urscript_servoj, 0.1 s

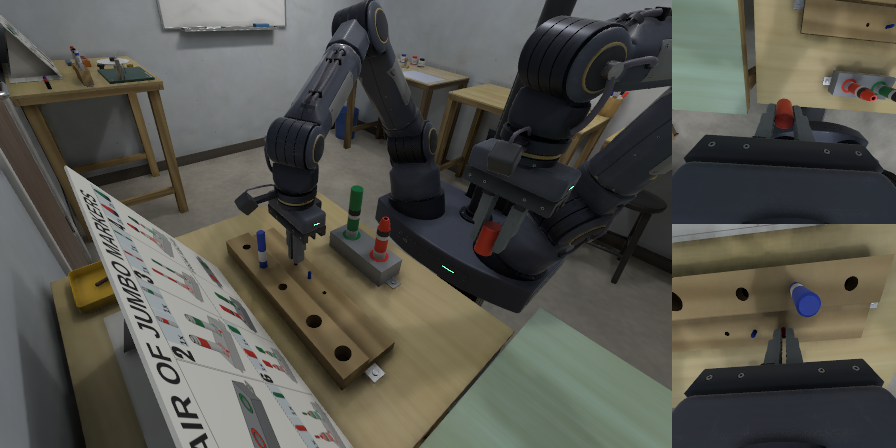R joints -17 40 3 80 -23 68 30, 524 -91 44, 0 0 -100, -1 -100 0, 5. L joints -21 7 0 95 -19 86 24, 385 176 197, 0 0 -100, -1 -100 0, 24. Torso joints 373. Base. Camera 789 292 468, -55 -58 -60, -76 65 7
servoj([-0.2938, 0.7059, 0.0438, 1.4046, -0.3928, 1.1792, 0.5154]) # right
rq_move(242) # right
servoj([-0.3692, 0.1212, 0.0028, 1.6603, -0.3260, 1.4924, 0.4106]) # left
rq_move(200) # left
set_torso([0.373])
set_base([0.000, 0.000, 0.0000])

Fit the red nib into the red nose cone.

servoj([-0.3157, 0.6709, 0.0509, 1.3665, -0.3810, 1.2568, 0.5121]) # right
rq_move(254) # right
rq_move(255) # left
set_base([0.000, 0.000, -0.0001])
